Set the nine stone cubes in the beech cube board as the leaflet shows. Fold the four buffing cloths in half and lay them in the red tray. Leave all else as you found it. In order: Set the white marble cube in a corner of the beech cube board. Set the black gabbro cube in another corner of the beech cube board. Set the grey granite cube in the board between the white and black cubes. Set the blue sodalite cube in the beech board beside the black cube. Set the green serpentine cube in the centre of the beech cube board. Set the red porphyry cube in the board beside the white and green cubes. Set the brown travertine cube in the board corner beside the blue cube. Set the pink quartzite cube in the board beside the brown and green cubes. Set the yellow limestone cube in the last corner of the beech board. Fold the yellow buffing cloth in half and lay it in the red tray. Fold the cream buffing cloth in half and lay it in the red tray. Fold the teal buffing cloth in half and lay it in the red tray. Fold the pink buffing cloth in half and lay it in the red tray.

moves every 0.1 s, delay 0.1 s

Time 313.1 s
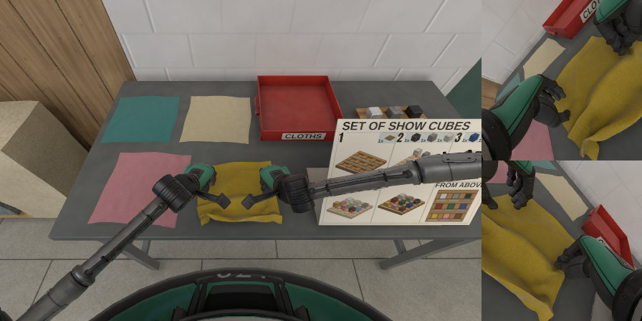C554 R517646329499600504474496597000t513552620i522545624m503548625r487547622l473549609e595552289 L476646329502600507475507404029t515474624i521431625m504429625r487428622l472426609e414594237 E500554

hold
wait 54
R500500500 L500501500
R500499500 L500502501499500500500
R500498500 L501503502
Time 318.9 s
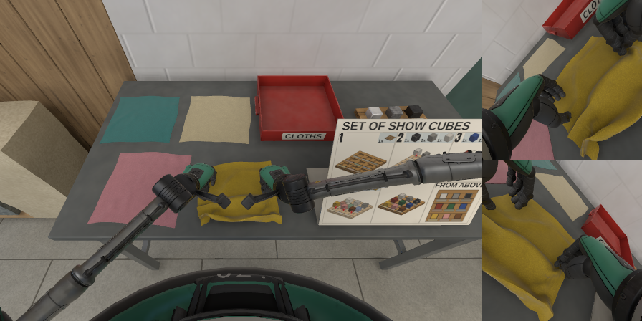C554 R517646329499600504474496597000t513552620i522545624m503548625r487547622l473549609e595552289 L476646329502600507475507404034t515478625i521429625m504429625r487428622l472426609e414594237 E500554

R500498500 L501504502499500500500
R500498500 L500504502
R500498500
L499503501
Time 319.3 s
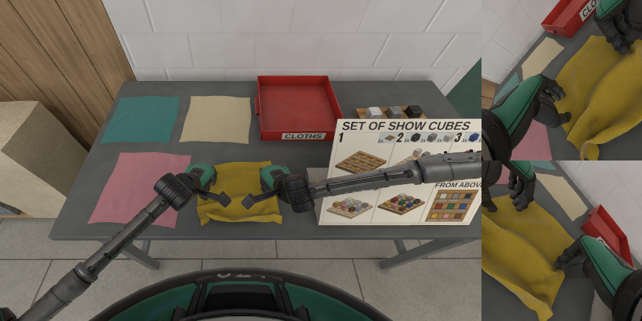C554 R517646329499600504474496597000t513552620i522545624m503549625r487547622l473549609e595551289 L476647330502600505475506403035t515479625i521429625m504429625r487428622l472426609e414594238 E500554

hold
Lt500498500
R500500501
hold
Lt500497499
Rt504513493i498489495m502495496r500502500
Rt502506497i499495498m502497497r500504500l500504500 L499503500500500500500
